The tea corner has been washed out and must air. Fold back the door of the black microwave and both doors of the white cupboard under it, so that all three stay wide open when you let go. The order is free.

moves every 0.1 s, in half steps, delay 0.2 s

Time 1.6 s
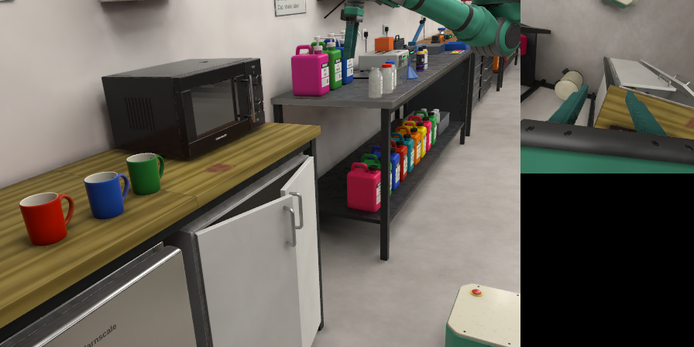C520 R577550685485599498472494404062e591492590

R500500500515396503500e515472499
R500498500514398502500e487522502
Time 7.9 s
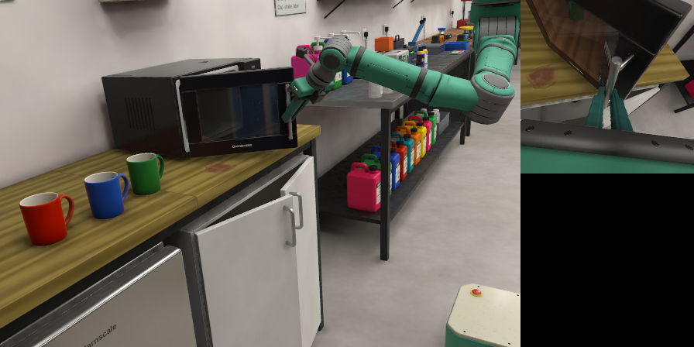C520 R514581593454569556578500563012e636564535

R464500397e479476504
R456500401500496500500e467472510
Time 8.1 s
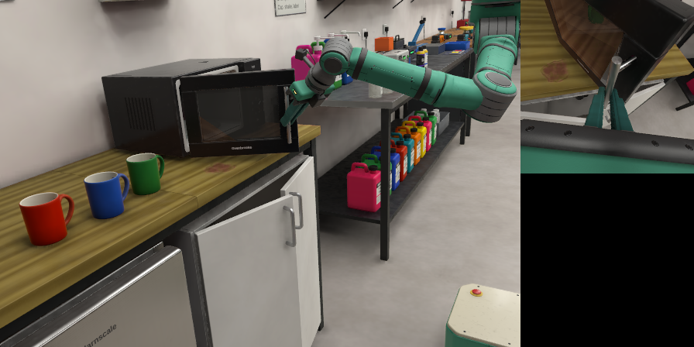C520 R512581581454569556578500563012e636563535

R449500405500494500500e456468516
R443500410500492500500e448462522
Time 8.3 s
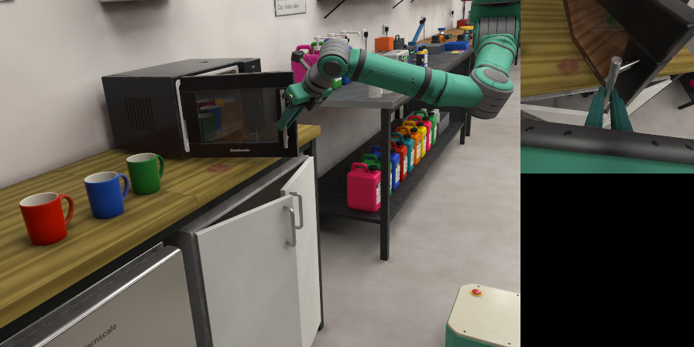C520 R508581570454569556577500563012e634561535

R440500416500490500500e438458529
R441500429500490500500e435456535
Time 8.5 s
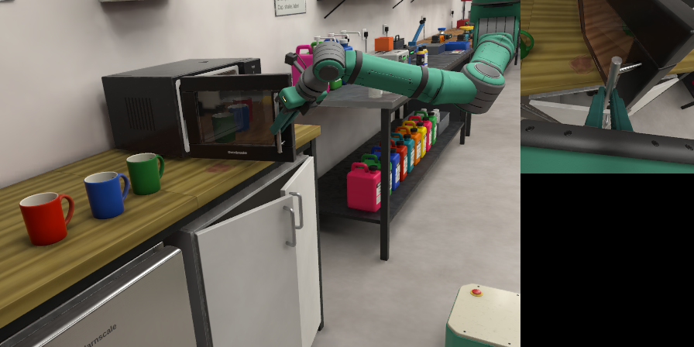C520 R503581560453568556577500564012e630558537

R450500442499490498500
R462500456499492498500
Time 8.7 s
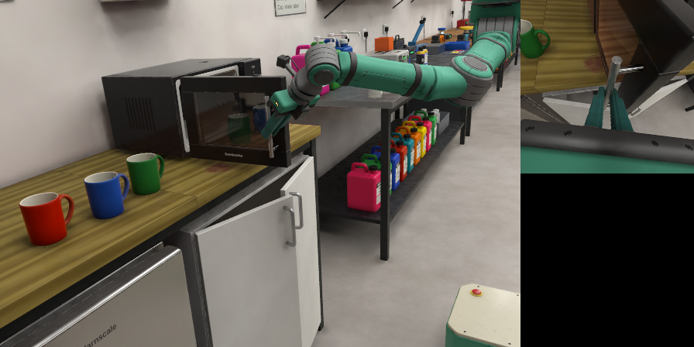C520 R497581551451568555575500566012e623553540

R471500474
R482500487
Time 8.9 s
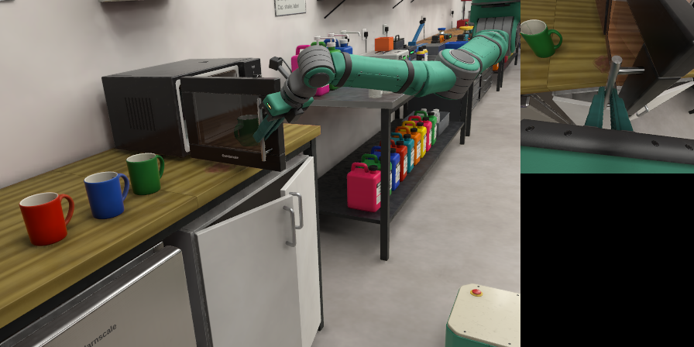C520 R492581546450568554574500568012e617549544

R491500496499496498500
hold
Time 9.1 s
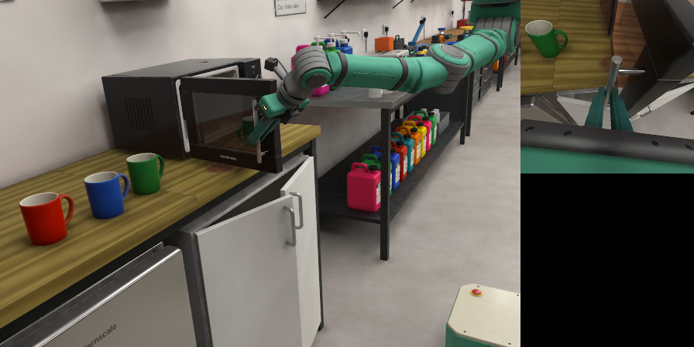C520 R490581543450568554573500568012e612546547

hold
R496500502500498500524
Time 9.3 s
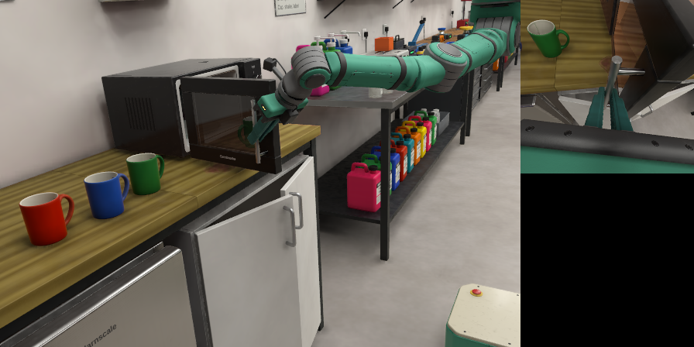C520 R489581543450568553573500568012e611545548

R498500501
hold
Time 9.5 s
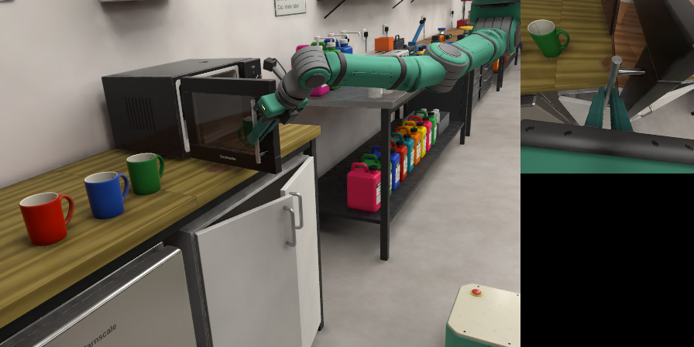C520 R489581543450568553573500569012e611545548

hold
R503500496
